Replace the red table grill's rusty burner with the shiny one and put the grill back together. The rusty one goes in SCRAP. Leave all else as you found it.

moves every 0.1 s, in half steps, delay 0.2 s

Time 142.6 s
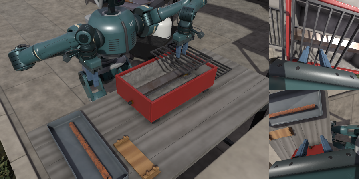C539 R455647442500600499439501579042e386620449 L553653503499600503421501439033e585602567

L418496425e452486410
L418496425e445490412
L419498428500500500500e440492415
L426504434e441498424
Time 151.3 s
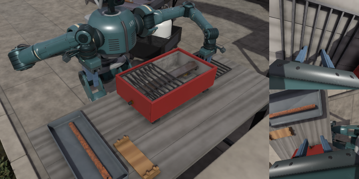C539 R455647442500600499439501579042e386620449 L607698549500600500421500439038e585635621

hold
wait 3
L501478498
L501452498
L501424496
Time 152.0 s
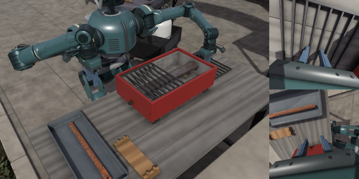C539 R455647442500600499439501579042e386620449 L607698549500600500421500439033e585635621

L499406498
L501400498
L501404498
L497404495
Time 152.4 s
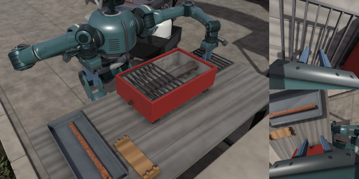C539 R455647442500600499439501579042e386620449 L607684549500600500421500439033e585633621

L491406489500500500500
L476412474
L458424460e512458462
L441446445502500501500
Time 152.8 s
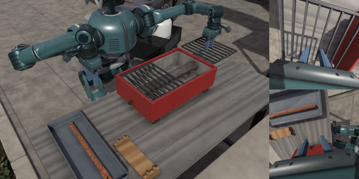C539 R455647442500600499439501579042e386620449 L605662548500600500421500439033e587628616

L430468433
L423488424
L421494424501502502500
L421496424
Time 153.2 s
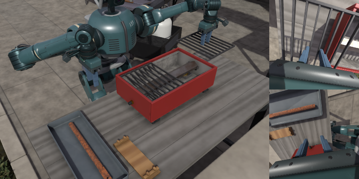C539 R455647442500600499439501579042e386620449 L592653535500600501421501438033e590619604

L421498424e502464423
L419498423502500501500e498462418
L420498426e492466414
L427504430499500502500e491476420
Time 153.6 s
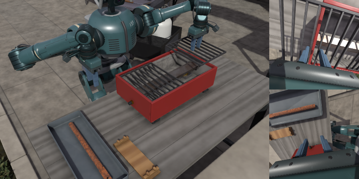C539 R455647442500600499439501579042e386620449 L575653519499600503421501439033e591612587

L439512440499500502500e490486430
L462522461e493496454
L480528482e498504479
L495518496
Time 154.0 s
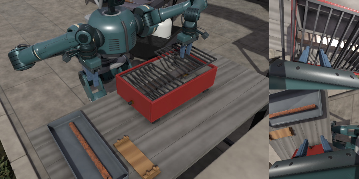C539 R455647442500600499439501579042e386620449 L560655505498600504421501439033e589609572

L500504500
hold
hold
L500496500
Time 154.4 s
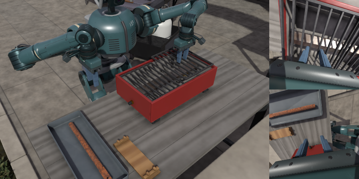C539 R455647442500600499439501579042e386620449 L559659504498600503421500439033e589609571

L500500500
L500504500
L499506502
L498504501
L498504499
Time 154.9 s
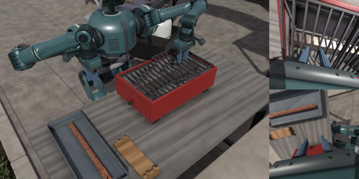C539 R455647442500600499439501579042e386620449 L559660504498600503421500439033e589610571

L501504498
L503504497498500499500
L504504495497500497500
L503504497497500497500
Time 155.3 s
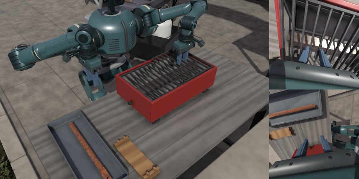C539 R455647442500600499439501579042e386620449 L559662503498600503421500439033e590611571

L500504500497500497500
L499506502
L500506500498500499500
L498506499
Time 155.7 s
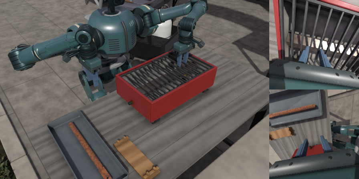C539 R455647442500600499439501579042e386620449 L560664503500600501421500439033e590611571

L498504501
hold
L500496500
hold
hold
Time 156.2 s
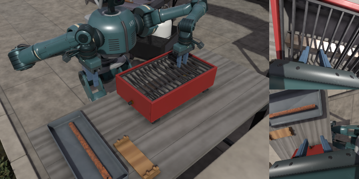C539 R455647442500600499439501579042e386620449 L559665503500600500421500439033e590612572

hold
hold
hold
L499500502500500500513
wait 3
L500488500
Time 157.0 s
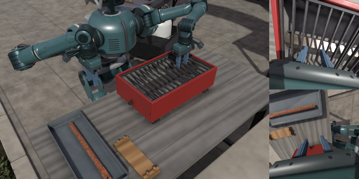C539 R455647442500600499439501579042e386620449 L559665503500600500421500439046e590612572

L500468500
L501450504
L500436513500498500500
L500432534500494500500
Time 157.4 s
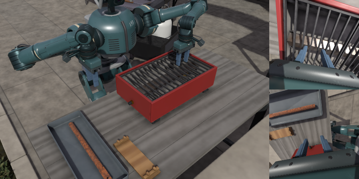C539 R455647442500600499439501579042e386620449 L560659504500600500421500439046e590610572

L500440561500492500500
L502452584500490500500e500492575
L502460597502488501500e499498587
L501464601502488501500
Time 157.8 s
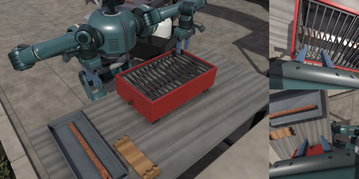C539 R455647442500600499439501579042e386620449 L560647513500600499424500435046e589608579

L499466600502488501500
L501472586502488501500
L501480565502490501500
L501488540
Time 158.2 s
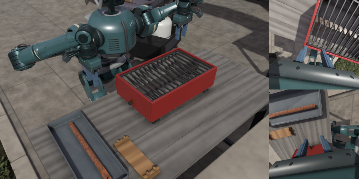C539 R455647442500600499439501579042e386620449 L560639536500600500431500428046e588610601

hold
L499500502500500500500
hold
L500500500
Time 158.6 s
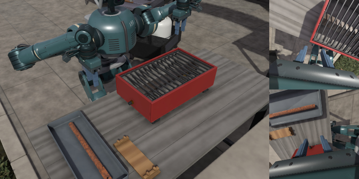C539 R455647442500600499439501579042e386620449 L560637542500600500433500426046e588612605

hold
hold
hold
hold
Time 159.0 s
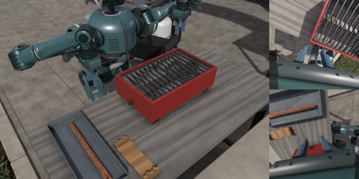C539 R455647442500600499439501579042e386620449 L560637542500600500433500426046e588612605

hold
hold
hold
hold
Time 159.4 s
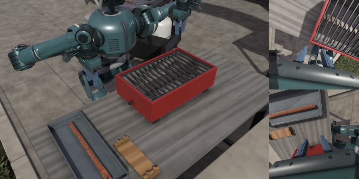C539 R455647442500600499439501579042e386620449 L560637542500600500433500426046e588612605

done
